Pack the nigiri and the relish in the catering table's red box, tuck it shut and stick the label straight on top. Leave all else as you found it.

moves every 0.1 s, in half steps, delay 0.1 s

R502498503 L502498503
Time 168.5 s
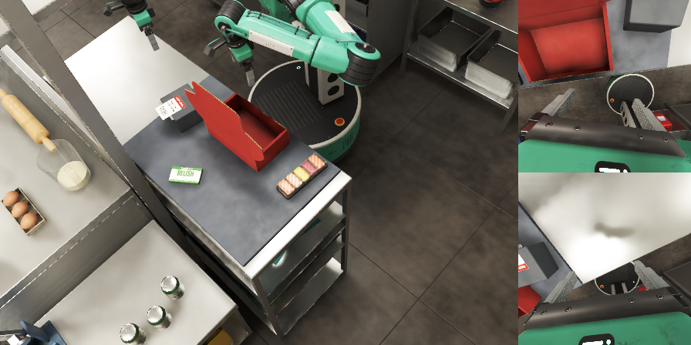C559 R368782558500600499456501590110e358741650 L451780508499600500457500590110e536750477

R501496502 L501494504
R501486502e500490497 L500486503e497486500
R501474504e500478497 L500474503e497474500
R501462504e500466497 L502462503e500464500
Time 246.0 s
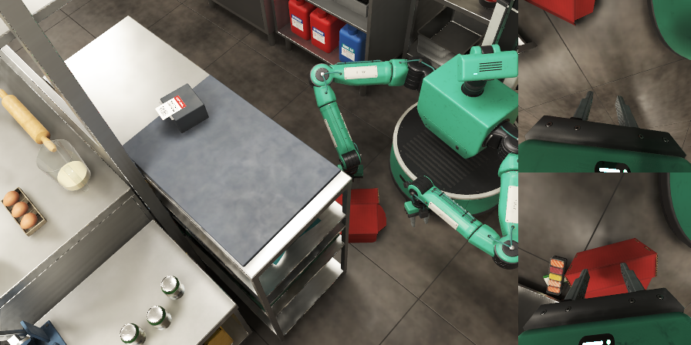C559 R540992521503600506599498490060e514890593 L603970456506597476598499521043e661913398

R500498500
hold
R500502497
R505514486503500500500
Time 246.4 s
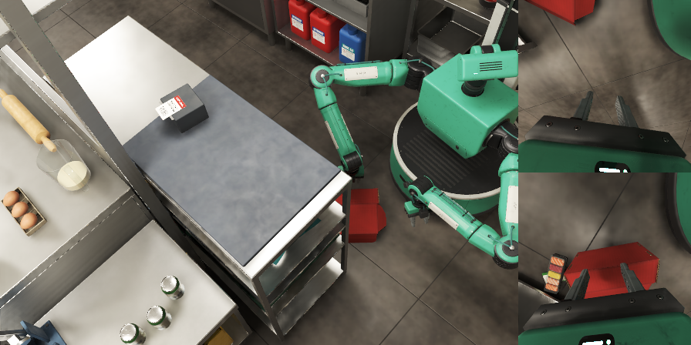C559 R540993521500600509600500497060e514890592 L603970456506597476598499521043e661913398

R506530472507500499500
R508542465512500499500
R507544467510500500500
R507538479506500501500
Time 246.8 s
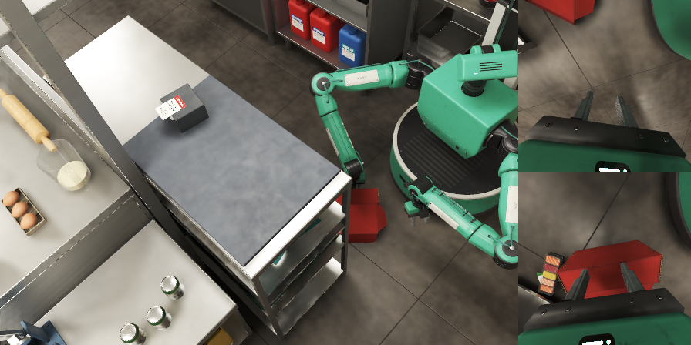C559 R540999516501599514600500497060e515895583 L603970456506597476598499521043e661913398

R502528496
R501520512497500500500
R502516522493500501500
R502516529490500500500e493514543
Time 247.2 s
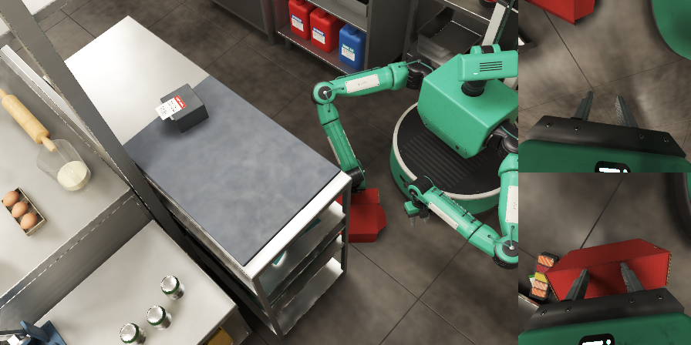C559 R541999514501599517600500497060e515899578 L603970456506597476598499521043e661913398

R503516533489500499500e492530562
R502514539489500499500
R502508542487500500500
R503504543487500500500
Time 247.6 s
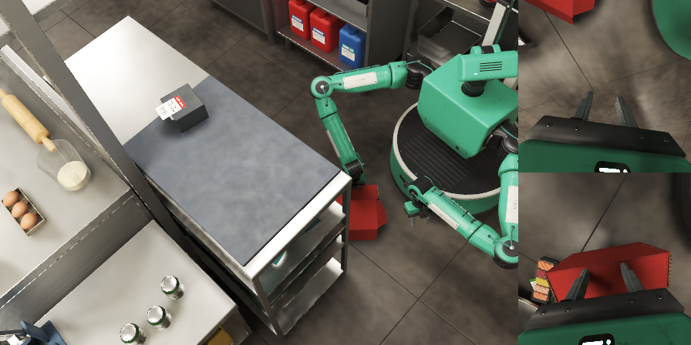C559 R541999521500600509600500497060e514902589 L603970456506597476598499521043e661913398

R503504543489500499500
R503508543489500499500e504520570
R503510543489500499500e508530578
R503514546489500499500e511528575
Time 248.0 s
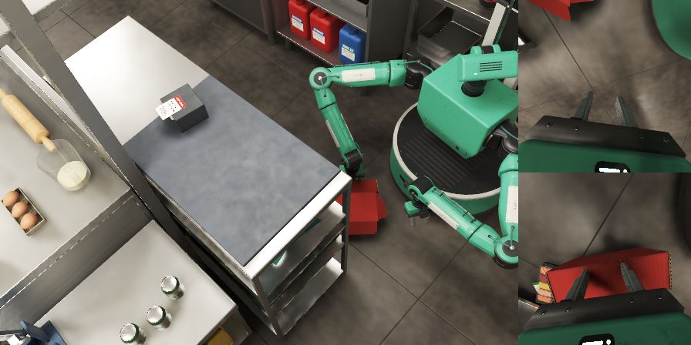C559 R541999529500600500600500497060e514903603 L603970456506597476598499521043e661913398

R503516543487500500500
R504520540487500500500
R502524539489500499500
R502528539489500499500
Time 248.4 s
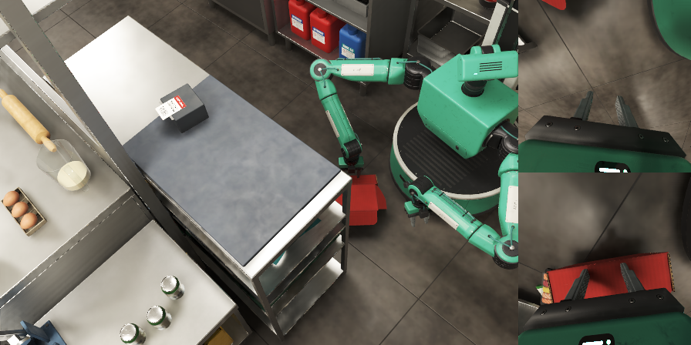C559 R542999538499599490600501497060e517907619 L603970456506597476598499521043e661913398

R503530536489502499500e520526555
R503534533489502499500e524534560
R503534533489500499500e525530554
R502526532487500500500e523516548
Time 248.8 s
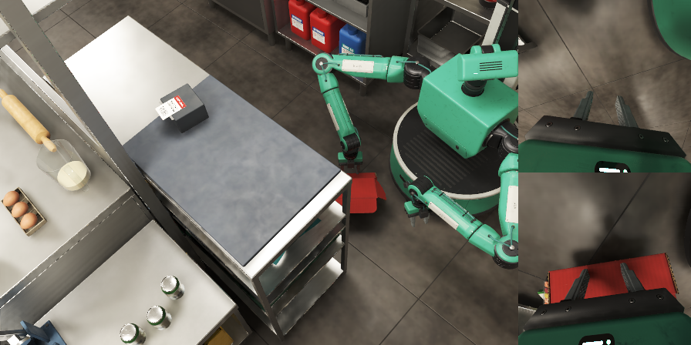C559 R542999545500598482600500497060e521912631 L603970456506597476598499521043e661913398

R501524530487500500500
R502526532488500501500
R502524532490500500500
R502516532493500501500e522510538
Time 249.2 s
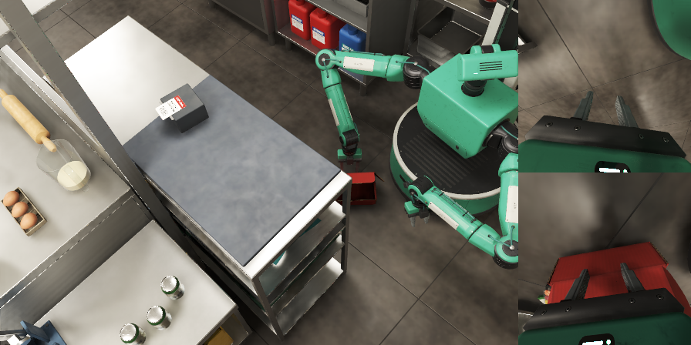C559 R542999552500596474600500497060e526914641 L603970456506597476598499521043e661913398

R500506533494500502500e529510546
R501498537496500501500
R501492537
R502488534502500499500
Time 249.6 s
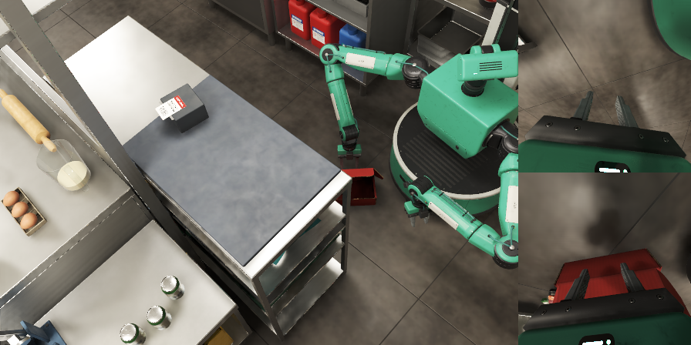C559 R542999559499595469600500497060e531915650 L603970456506597476598499521043e661913398

R502482532504500499500
R502468534510500500500
R501456537514500499500
R502452534517500499500
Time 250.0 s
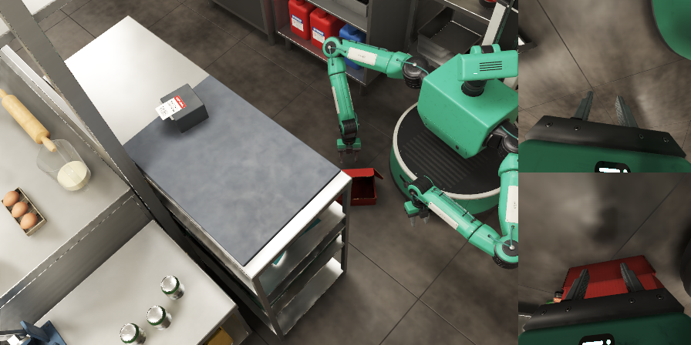C559 R543999567499596472600500497060e535912657 L603970456506597476598499521043e661913398

R501458527516500500500
R501474514510500500500
hold
R500498500
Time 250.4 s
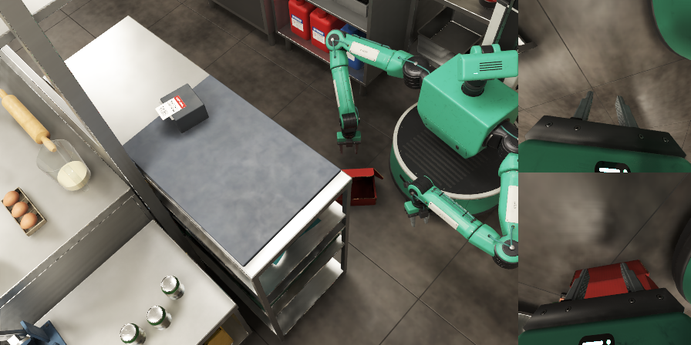C559 R543999572500598482600500497060e538908661 L603970456506597476598499521043e661913398

hold
hold
hold
R498498501
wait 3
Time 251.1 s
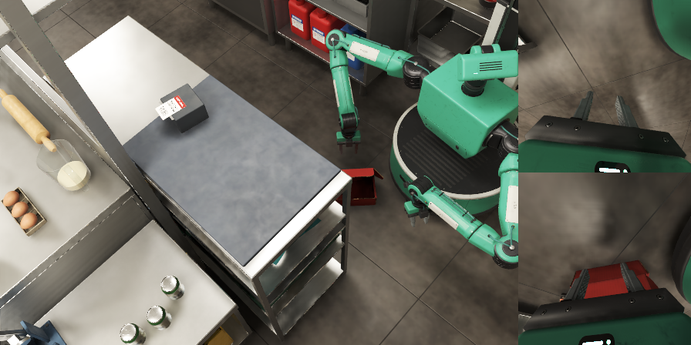C559 R543999573500598482600499497060e538908661 L603970456506597476598499521043e661913398

R501478494
R501452489
R504424479503500500500
R507408469508500501500e487480490
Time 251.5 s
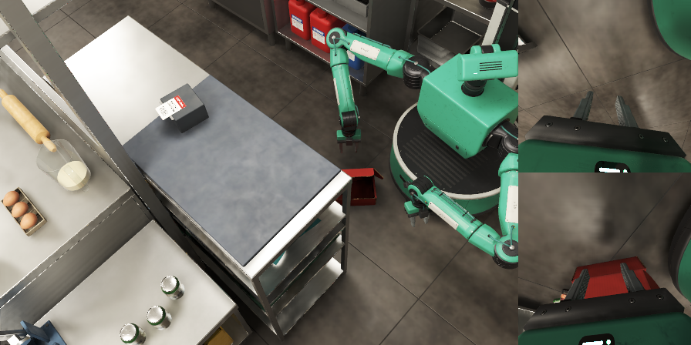C559 R543999571500598483600499497060e539907662 L603970456506597476598499521043e661913398

R510400457511500501500e469478463
R508400448516500500500e452476441
R506404439519500498500e437472417
R507410431520500500496
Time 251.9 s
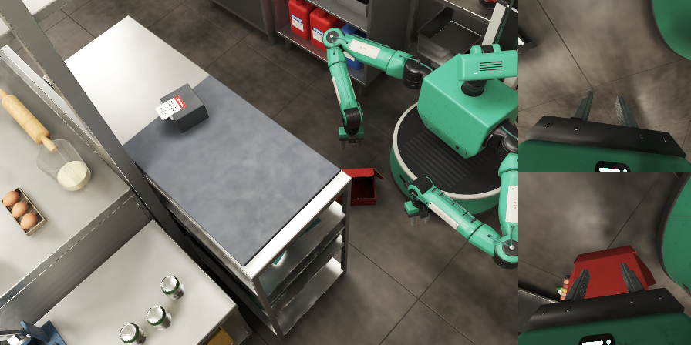C559 R544986563499599490600500497060e534903656 L603970456506597476598499521043e661913398

R507420421523500500500
R506430414524500499494
R507444405524500499500
R509458401524500499500e460464341
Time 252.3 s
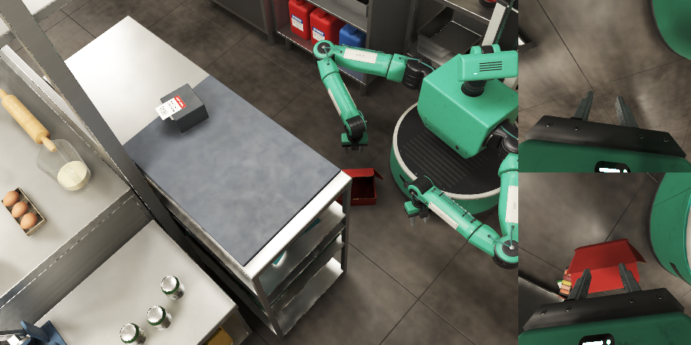C559 R546968544501600508600500496053e520895631 L603970456506597476598499521043e661913398

R515480396526498500500e474474327
R521502397524498502495e488492332
R529528401523500500500e501512339
R535542409523500500497
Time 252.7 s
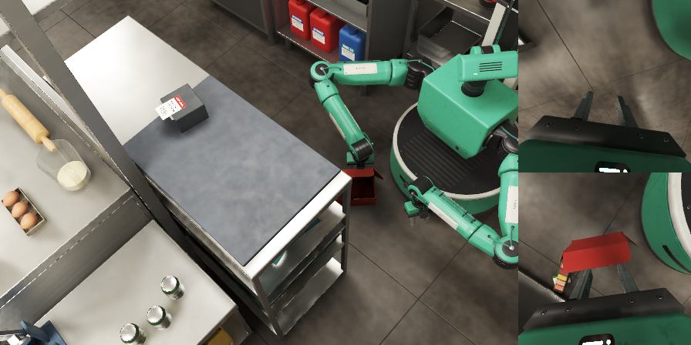C559 R549965523501597526600500497048e514890596 L603970456506597476598499521043e661913398

R545560421520500500500
R552570437518500501500
R556578451516500500500
R556576464513500500500
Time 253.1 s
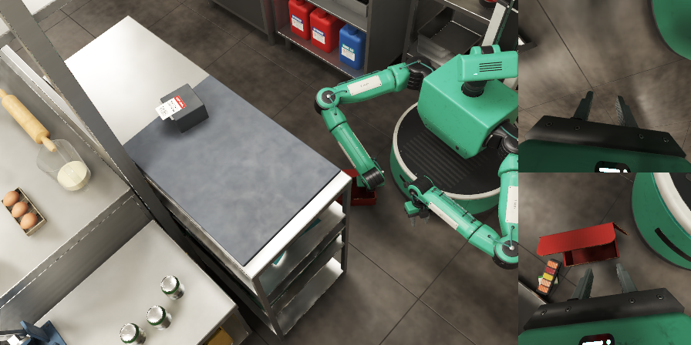C559 R559979507501591541600500497045e518898566 L603970456506597476598499521043e661913398

R545560480507500499500
R531542494504500499500
R516522500
hold
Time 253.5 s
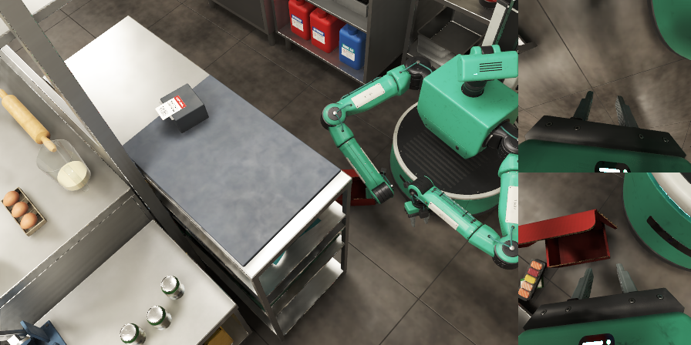C559 R568990503502588547600500497045e524907553 L603970456506597476598499521043e661913398

hold
R500498500
R501502502500500500497
R501520512500500500497
R504540525
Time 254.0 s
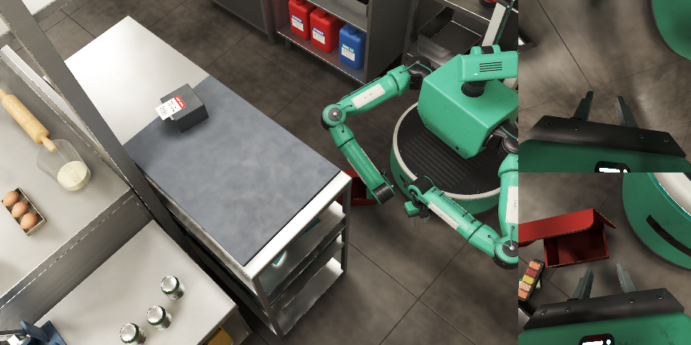C559 R568991503502588547600500497041e524908552 L603970456506597476598499521043e661913398

R506560536
R508572542
R507578545
R506578546498500501496
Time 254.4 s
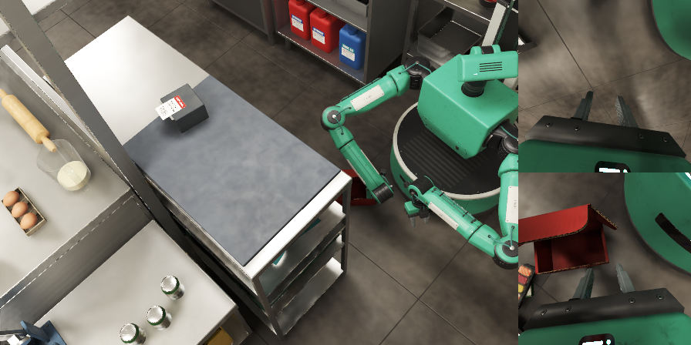C559 R569999509502588547600500497042e524915555 L603970456506597476598499521043e661913398

R506574543
R505570539e504536512
R503566536500500500500
R502560534
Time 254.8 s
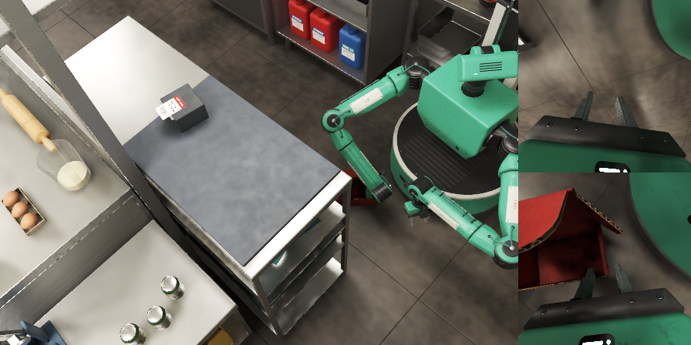C559 R570999519501588547600500497038e524924559 L603970456506597476598499521043e661913398

R501550530
R502540522
R501532517
R501526514
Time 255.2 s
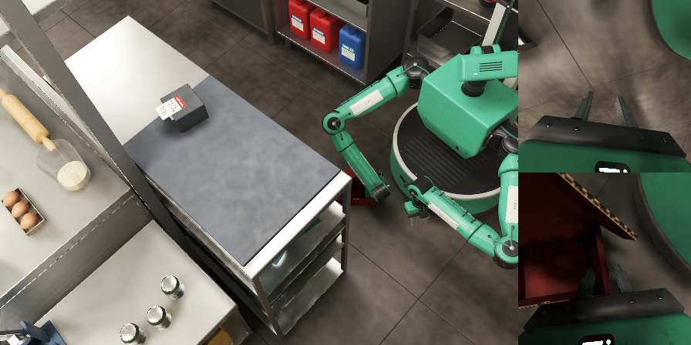C559 R570999525501588547600500497038e525930562 L603970456506597476598499521043e661913398

R499514508
R500504503
hold
R501498502500500500469
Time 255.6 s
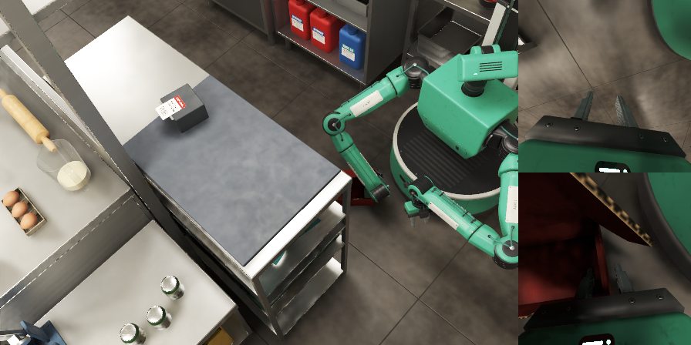C559 R570999527501588547600500497038e525932563 L603970456506597476598499521043e661913398

hold
R500498500
hold
hold
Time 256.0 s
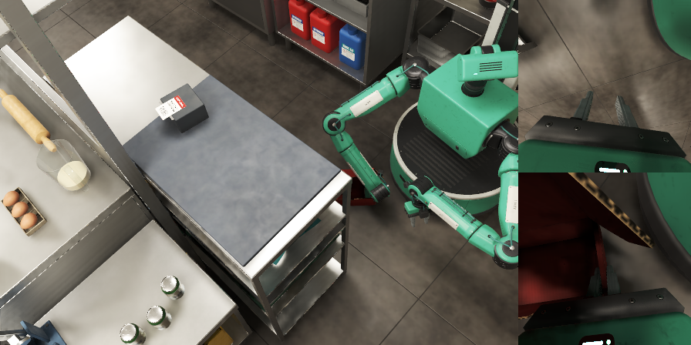C559 R570999527501588547600500497009e525932563 L603970456506597476598499521043e661913398

hold
R500498500500500500497
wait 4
R500474500 L503492485495514504497
R500448500500498500500 L507486467489530506491
R500424500500492500500 L510480454486540508500
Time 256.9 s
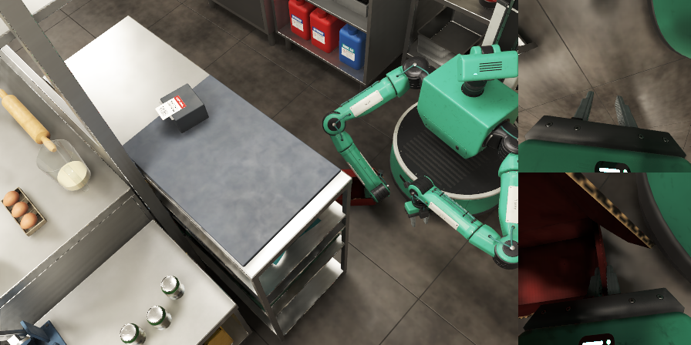C559 R571999527502588547600500497009e525931563 L603969455505597475599500517040e662913398

R501414504500484500500 L510478451485544510495
R502406506500472500500 L512476450485546510500
R502406509500462500500e492432486 L509476450485548510495
R497410510501454502500 L509476450485548510500
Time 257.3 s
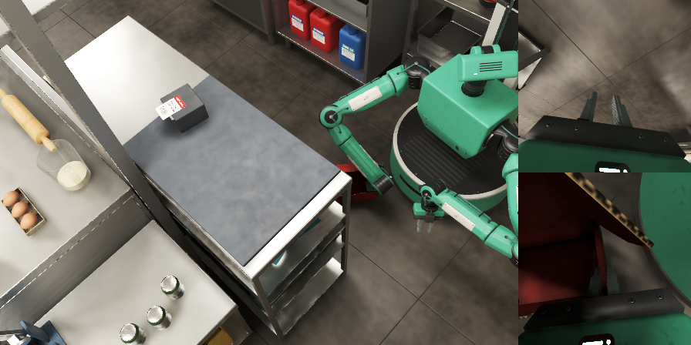C559 R571999528496589546600500509009e521920564 L605965444488593466599507485029e675908395

R493414508501448502500 L509474450483546511495
R489422509500446500500 L511476453485546510500
R485430507500446500500 L510476454485548510495
R478438504500444500500 L509476453483548511500
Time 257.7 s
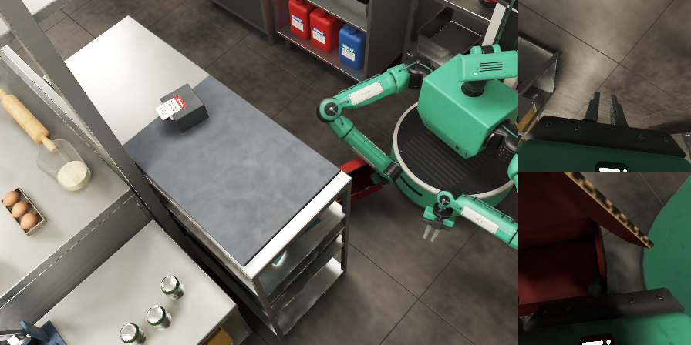C559 R570997529479589541590500544009e520905562 L607960434469587463587510452019e695904395

R476444501501444502500 L511476453483546511495
R470450498501446502500 L511476453483546508500
R465456494500446500500 L510476454483548508500
R460460491500446500500e497444528 L511476456485548510500
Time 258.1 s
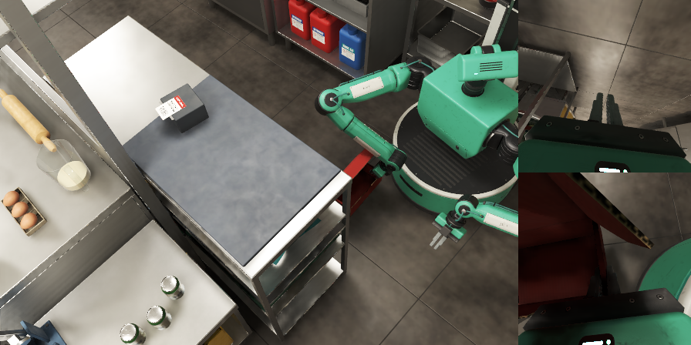C559 R565985530464588530564500577009e520893563 L609956424450580466565508424008e718902399

R460466488501446502500e497446528 L511478459486548511492
R458470482501446502500e496452534 L509480463486542508500
R454474477498446501500e495458545 L508482471489534506500
R453476473498444501500e497460545 L505488483494520505500
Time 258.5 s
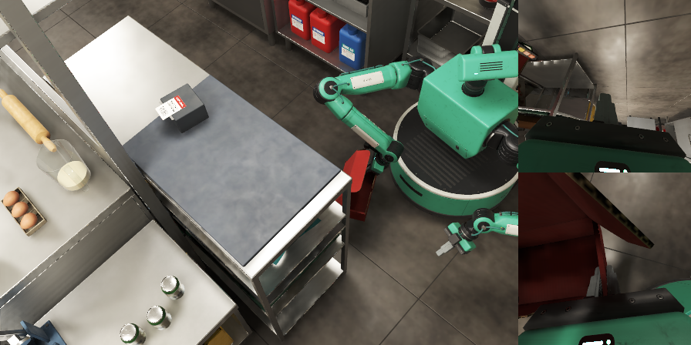C559 R556978527455588514528499596009e519882570 L611951415435573477536502407000e737901408

R453480469498444501500e497466548
R450486463500446500500e495472549
R450488455500446500500e492494555
R449490451500444500500e488512560
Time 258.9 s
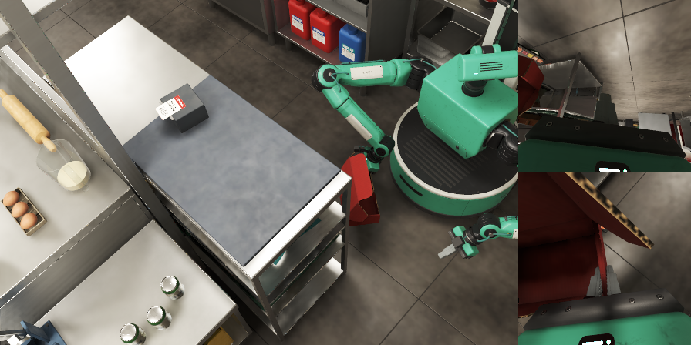C559 R546974520454588494487500599009e518875580 L611950412432571481527500404000e740901410

R450494453497446500500e488526563
R455494456497452500500e491528553
R463496463498460501500e494518538
R478496479498476501500
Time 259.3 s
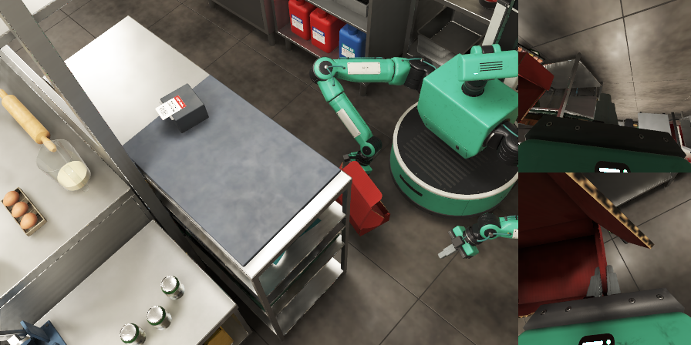C559 R536973510459588477451500587009e516879592 L611950413432571481527500404000e740901410

hold
hold
hold
R501498502499500498500
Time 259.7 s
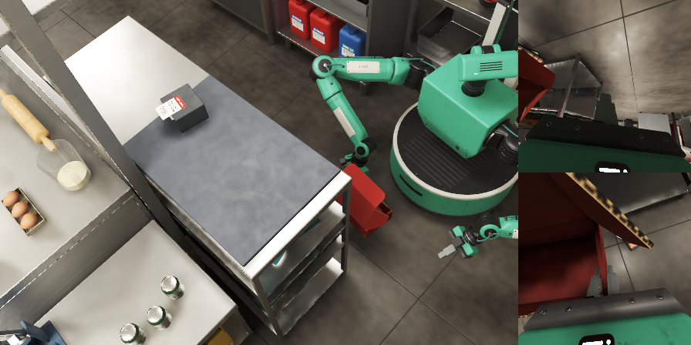C559 R533972507461588473442499581009e516879594 L611950413432571481527500404000e740901410

hold
R500498500
L498496501
hold
hold
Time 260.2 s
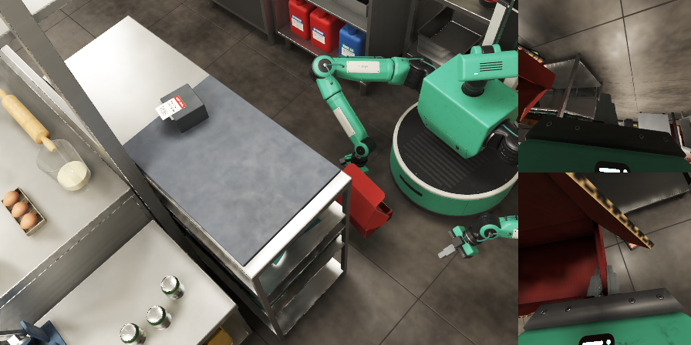C559 R533972507462588473441500581009e516879594 L611950413432571481527500404000e740901410

hold
L501496502
R500492500e500494500 L501492502e499494498
R500484500e500486500 L501484502e499484498
R500474500e500478500 L500476500e496476498
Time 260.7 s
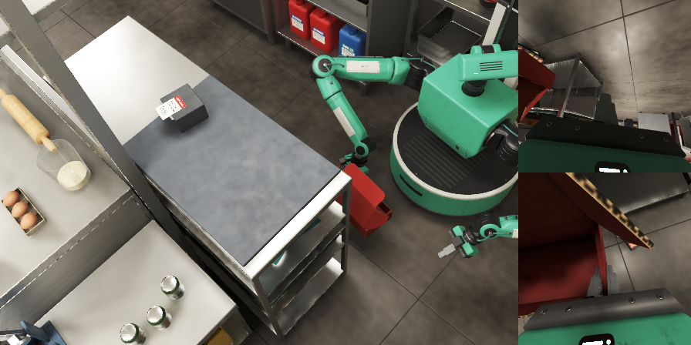C559 R533972507462588473441500581009e516879594 L611949413432571481527500404000e740900410

R501470502e500472500 L500470500e496470498
R501462502e500466500 L500462500e496464498
R500456500e500460500 L500454503e499458498
R500450500e501454502 L500448503e499456498
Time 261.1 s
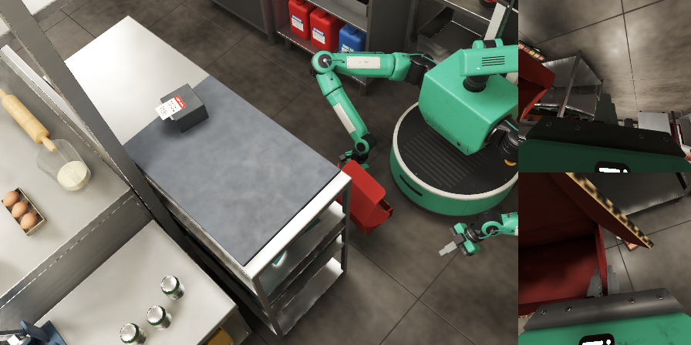C559 R533965507462588473441500581009e516873594 L611942413432571481527500404000e740894410

R500444500e501452504 L501444502e499456498
R501446502e501454504 L500446500e499456498
R501450502e500456503 L500450500e499456498
R501456502e500458500 L500456500e497456500
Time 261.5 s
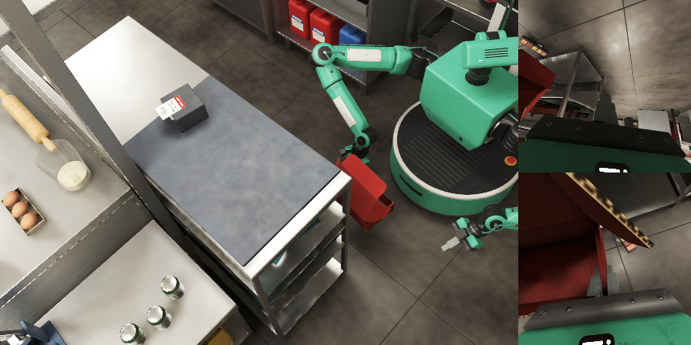C559 R533954507462588473441500581009e516863595 L611931413432571481527500404000e740885410

R500456500e500458500 L501456502e499456498
R500456500e500458500 L501454502e499456498
R500454500e500458500 L501454502e499456498
R501452502e500456500 L501454502e496456498
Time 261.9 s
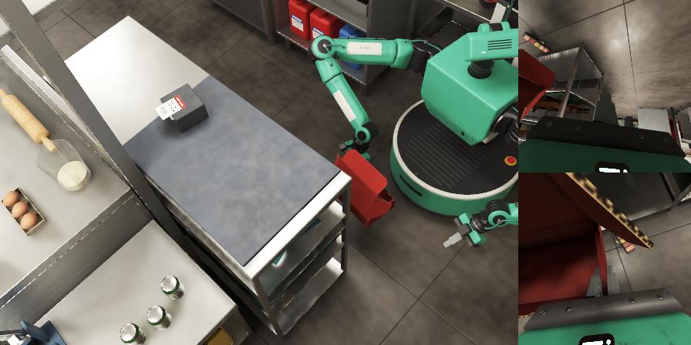C559 R533945507462588473441500581009e516853595 L611922413432571481527500404000e741876410

R501454502e500458500 L500456503e496456498
R501454502e500458500 L500454503e496456498
R500456500e500458500 L500456500e496456498
R500454500e500456500 L500452500e499456498
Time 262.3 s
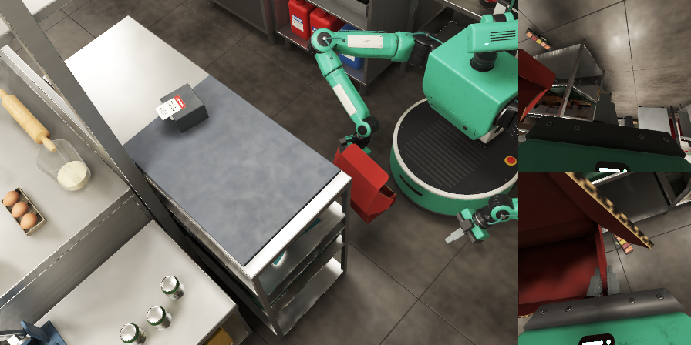C559 R533935507462588473442500581009e516844595 L611912413432571481527500404000e740866410

R500456500e500458500 L501454502e499458498
R501456502e498460501 L501456502e499458498
R500454503e500458503 L501454502e496458498
R500454503e500458503 L498454501e496458498
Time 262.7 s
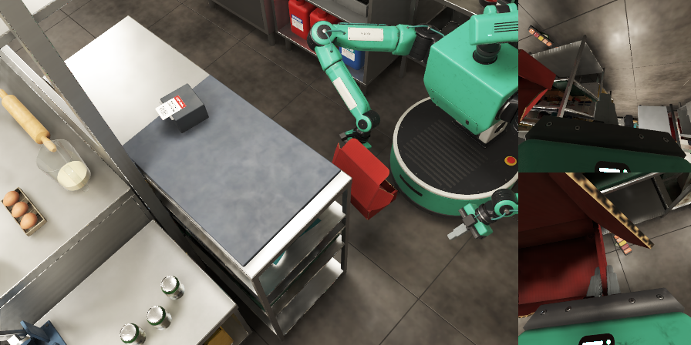C559 R533926507462588473441500581009e516835595 L611904413432571481527500404000e741857410

R500458500e500460500 L500456503e496458498
R500460500e499462498 L501460502e496458498
R501456502e500460500 L501456502e499458498
R501456502e500460500 L500456500e496458498
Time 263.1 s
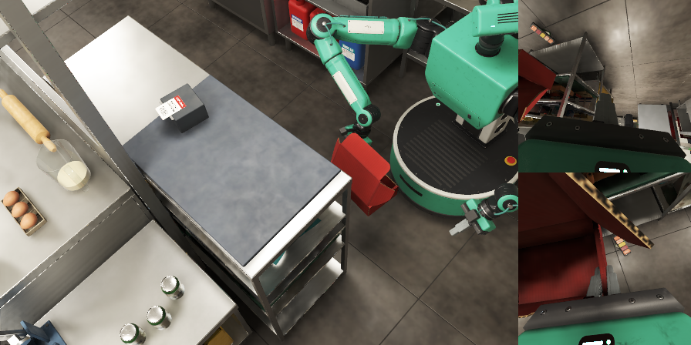C559 R533918507462588473441500581009e516826595 L611896413432571481527500404000e740848410

R501456502e500460500 L500454500e496458498
R500456500e500458500 L501454502e496458498
R501454502e501458502 L501454502e499458498
R501456502e498460501 L500456503e496458498
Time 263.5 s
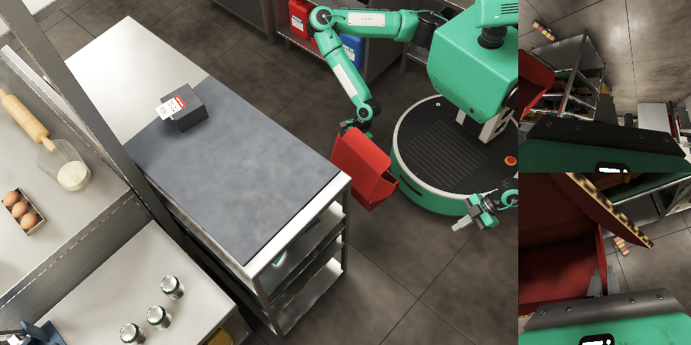C559 R533908507462588473441500581009e516817595 L611885413432571481527500404000e741839410

R501458502e498460501 L500458503e496458498
R498456501e500460500 L500458503e496458498
R500456500e500458500 L501456502e497458500
R501456502e500460500 L501456502e497458500
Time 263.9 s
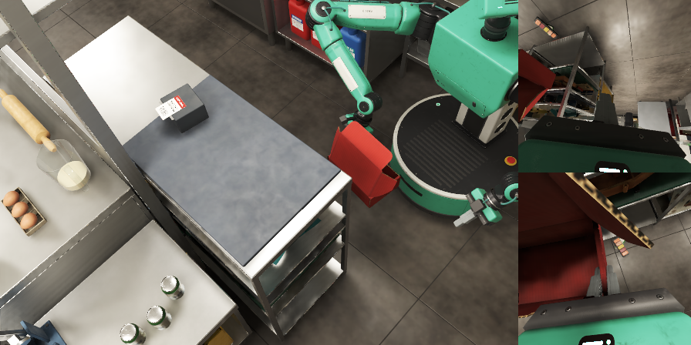C559 R533899507462588473441500581009e516808595 L611877413432571481527500404000e740830410

R501456502e500460500 L501456502e496458498
R500456503e498460501 L501456502e496458498
R500458503e500460500 L501458502e496458498
R501464502e499464498 L500462503e496458498
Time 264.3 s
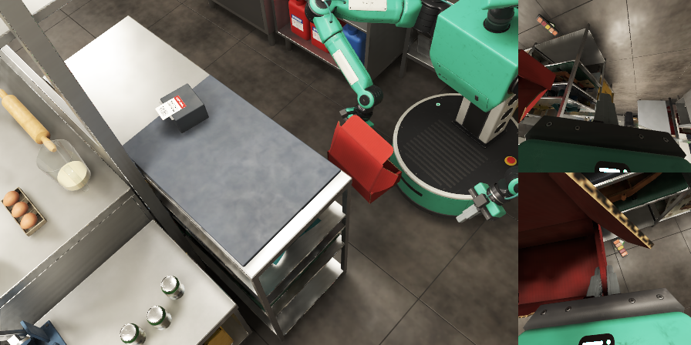C559 R533890507462588473442500581009e516799595 L611868413432571481527500404000e741821410

R501470502e499468496 L500468503e495460497
R500476500e499476498 L500476500e495470497
R500484500e500486500 L501484502e496484498
R501492502
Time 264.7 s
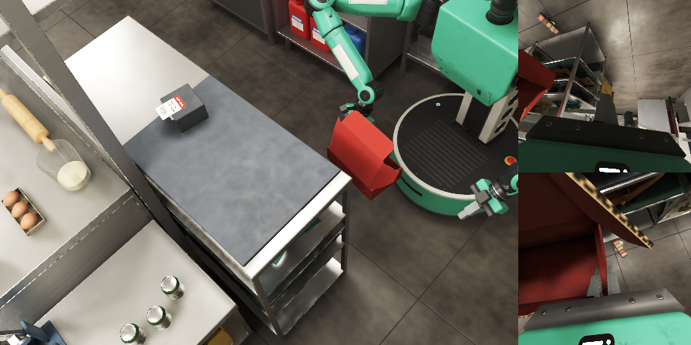C559 R533885507462588473442500581009e516792594 L611862412432571481527500404000e740813410

hold
hold
hold
L501494502
R501490502e498494501 L500490500e496492498
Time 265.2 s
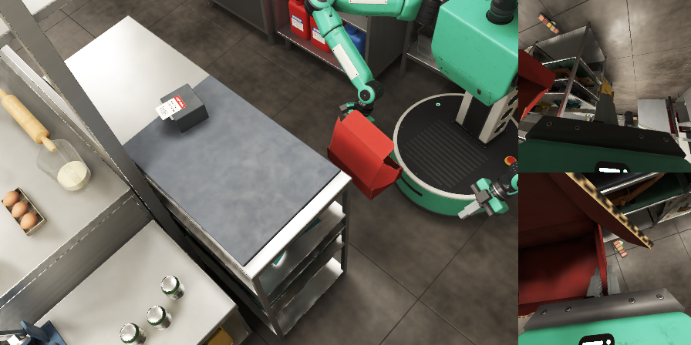C559 R533885507462588473442500581009e516791594 L611862413432571481527500404000e740813410

R501482502e498486501 L498484501e495484497
R500476503e500480500 L500476503e495478497
R500472503e500474500 L501468502e496472498
R501462502e500466500 L501462502e497464500
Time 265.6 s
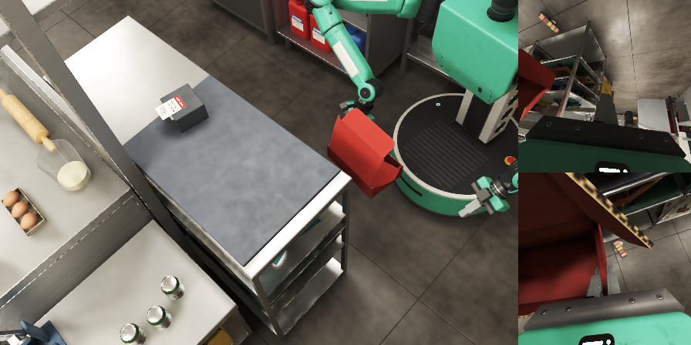C559 R533881507462588473442500581009e516789594 L611858412432571481527500404000e740810410

R501456502e500460500 L501456502e496458498
R501450502e501456502 L500450503e496456498
R500444500e501452504 L500444503e499456498
R500446500e501452504 L500446503e499458498
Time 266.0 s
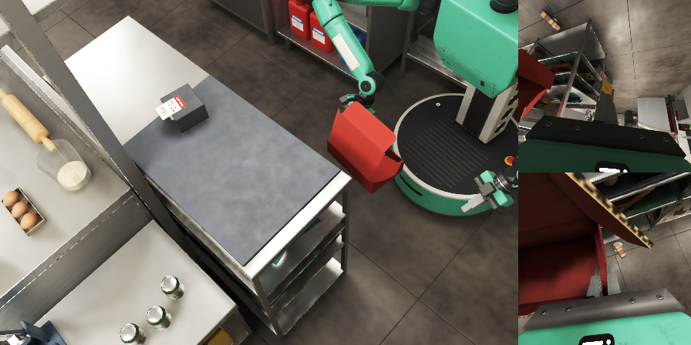C559 R533872507462588473441500581009e516780594 L611849412432571481527500404000e740802410

R500454503e501458502 L501454502e499460498
R500458503e500460500 L501458502e496460498
R501460502e500462500 L501458502e496458498
R501458502e500462500 L500458503e496458498
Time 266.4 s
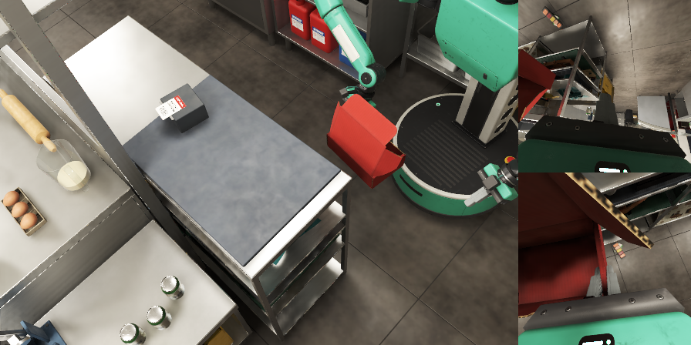C559 R533862507462588473441500581009e516771595 L611839412432571481527500404000e741793410

R501456502e500460500 L500456503e496458498
R501456502e500460500 L501456502e496458498
R501454502e500458500 L501454502e497458500
R501456502e500460500 L501456502e496458498
